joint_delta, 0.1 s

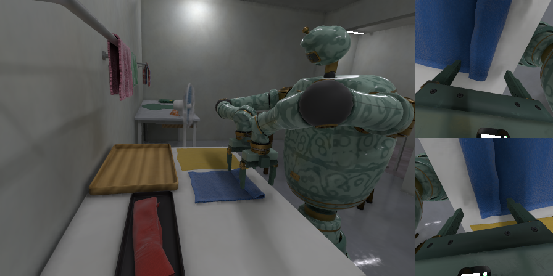R joints 85 31 -90 127 114 -110 40, 345 -87 42, -4 2 -100, 100 0 -4, 98. L joints 108 22 -112 123 112 -81 33, 348 61 43, -4 -2 -100, -100 -1 4, 99. Torso joints 297. Base. Camera 693 702 386, -23 -94 -26, -97 22 6

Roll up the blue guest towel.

R503504489533477497531509 L509503491535470501539503 B500500500
